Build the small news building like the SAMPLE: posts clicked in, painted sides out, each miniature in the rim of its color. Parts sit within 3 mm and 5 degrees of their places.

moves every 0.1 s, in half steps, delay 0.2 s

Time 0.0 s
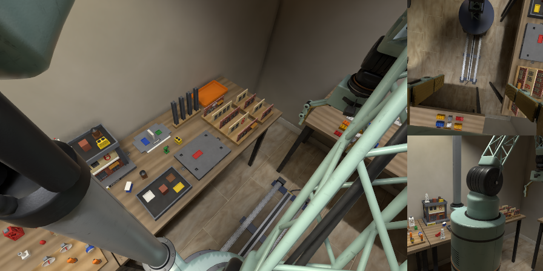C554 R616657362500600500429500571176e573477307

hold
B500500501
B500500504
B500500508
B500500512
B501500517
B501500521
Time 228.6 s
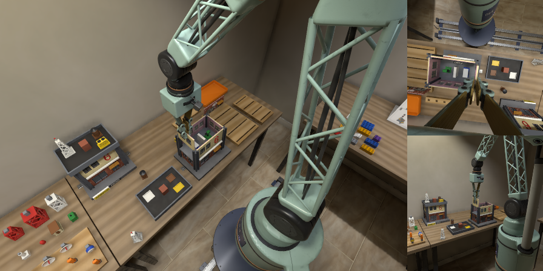C554 R480669376500600500428500430005e541501320

R500510500
R500524500
R500544500
R500556500
R500558500
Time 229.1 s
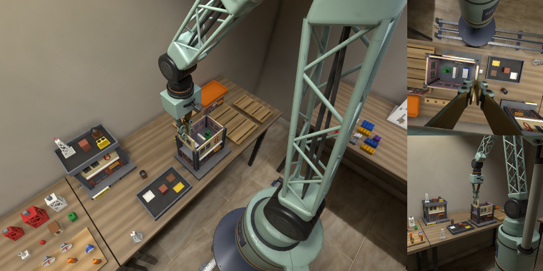C554 R480674376500600500428500430005e538502322

R502552500
R502542498
R500532498
R500520500
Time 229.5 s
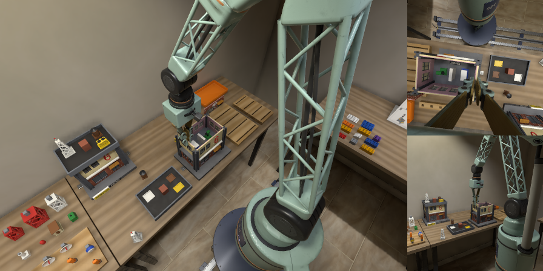C554 R480685376500600500428500430005e531505329

R500516500
hold
hold
hold
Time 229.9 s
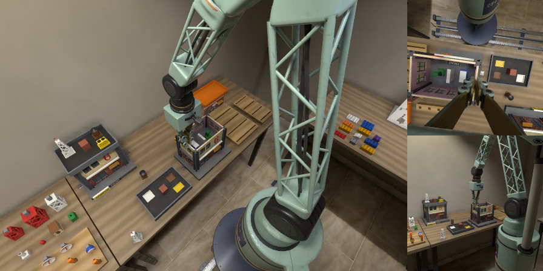C554 R480689376500600500428500430005e529507331

R500500500
R500500500500500500518
hold
hold
hold
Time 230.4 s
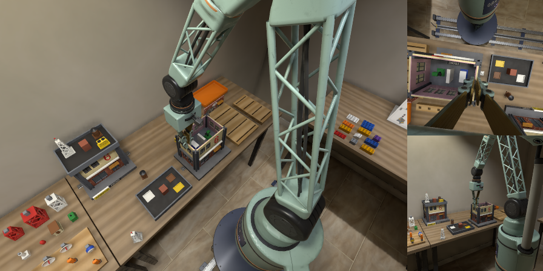C554 R480689376500600500428500430005e529506331

hold
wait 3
R500486500
R500470500500500500532
R500450498500498500500
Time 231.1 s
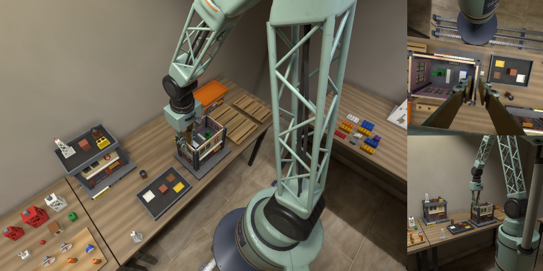C554 R480689376500600500428500430024e529506331

R496444494500494500500
R482458476500478500500
R469484459498462500500
R459510443498446498500
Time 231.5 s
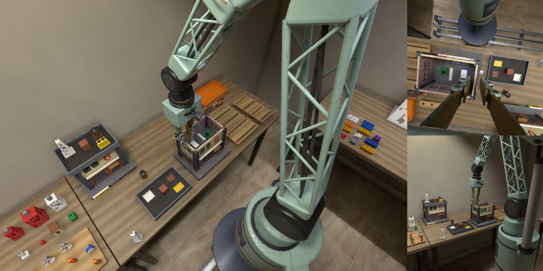C554 R479678375499600501431500428044e536503323

R457526439498438500500
R459534441498442500500
R467532451498452502500
R469530455498456502500
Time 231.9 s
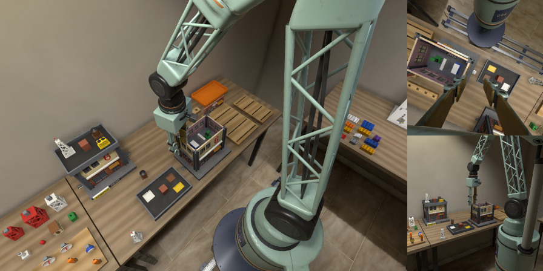C554 R471681364501600501463501407056e530504321

R469534455498454502500
R461544445496444502500
R457552435496434502500
R455560435498426502500
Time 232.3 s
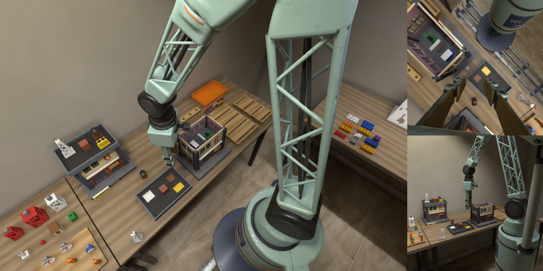C554 R464688354501600501496501400056e520507320

R459564439498422502500
R465564451496428502500
R473562463496438502500
R484558476496458504500
